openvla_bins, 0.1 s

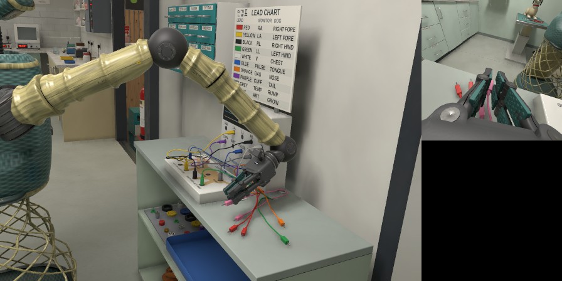R 67 161 1149, -73 58 -37, -54 -15 83, 11. Base. Camera 1328, 4 -96 -29

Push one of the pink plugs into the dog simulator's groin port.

121 115 124 124 134 110 0 128 128 128
